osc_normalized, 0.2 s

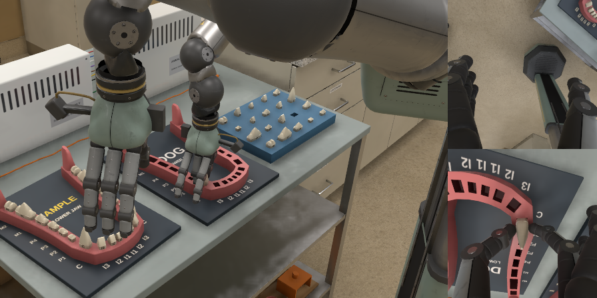R 420 -203 63, 0 -1 -100, 22 98 -1, 16, tips 0 -18 145, 23 89 139, 0 16 146, -23 89 139. L 425 318 402, 0 0 -100, 0 -100 0, 126, tips 0 76 145, 23 -74 147, 0 -74 147, -23 -74 147. Base. Camera 203 929 882, 13 -83 -54, -98 -18 5

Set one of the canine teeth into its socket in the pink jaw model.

[0.000, -0.001, 0.014, 0.000, 0.000, 0.000, 0.70, 0.000, -0.012, 0.001, 0.000, 0.000, 0.000, 0.000, 0.008, 0.002, 0.000, 0.000, 0.000, 0.000, 0.000, 0.000, 0.000, 0.000, 0.000, -1.00, 0.000, 0.000, 0.000, 0.000, 0.000, 0.000, 0.000, 0.000, 0.000, 0.000, 0.000, 0.000, 0.000, 0.000, 0.000]
